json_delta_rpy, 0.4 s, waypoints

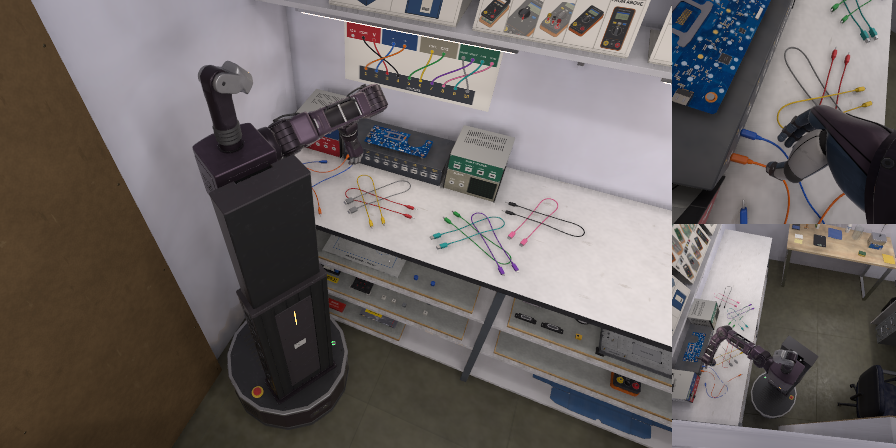R 274 -540 895, 53 0 -85, -83 -20 -52, 30, tips 13 18 105, 17 61 105, 3 61 105, -10 61 102, -23 63 91. Base. Camera -887 283 2125, 55 -35 -76, -56 -82 -3

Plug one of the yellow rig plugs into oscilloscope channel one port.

{"arm": {"position": {"x": 7.2, "y": 21.3, "z": 8.6}, "rotation": {"roll": 17.5, "pitch": -11.3, "yaw": -38.5}, "grip": 0.38, "thumb": {"thumb_x": 0.0, "thumb_y": 0.1, "thumb_z": 0.0}, "index": {"index_x": 0.7, "index_y": 0.4, "index_z": 0.2}, "middle": {"middle_x": 0.0, "middle_y": -0.1, "middle_z": 0.0}, "ring": {"ring_x": 0.1, "ring_y": -0.2, "ring_z": 0.0}, "little": {"little_x": 0.2, "little_y": -0.2, "little_z": -0.1}}}
